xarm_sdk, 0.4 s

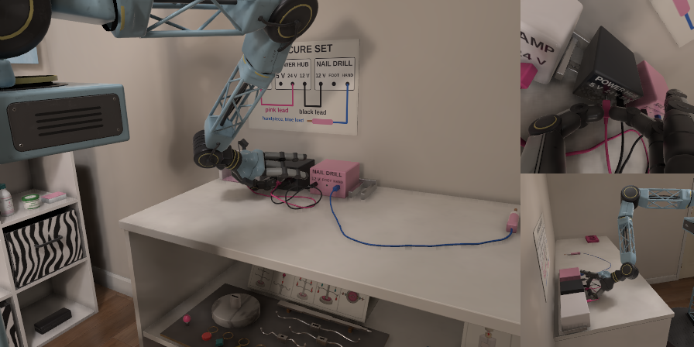R 828 167 39, 84 -21 -50, 14 -80 58, 6, tips 0 -17 158, 30 106 172, 0 12 160, -30 95 176. Base. Camera -128 -655 420, 70 66 -27, 68 -73 -4
arm.set_servo_cartesian([827.8, 166.9, 38.6, 130.8, -39.8, 46.9])
arm.set_gripper_position(34)
arm.move_thumb(0.0, -17.0, 157.9)
arm.move_index(30.3, 105.6, 171.9)
arm.move_middle(0.0, 12.3, 160.0)
arm.move_ring(-30.3, 94.9, 176.2)
base.move(0.0, 0.0, 0.0)

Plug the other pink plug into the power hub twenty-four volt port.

arm.set_servo_cartesian([816.8, 163.7, 38.5, 130.1, -39.9, 47.8])
arm.set_gripper_position(0)
arm.move_thumb(0.0, -9.0, 154.0)
arm.move_index(30.3, 108.1, 170.2)
arm.move_middle(0.0, -0.7, 153.0)
arm.move_ring(-30.3, 93.0, 177.0)
base.move(0.1, 0.0, 0.0)
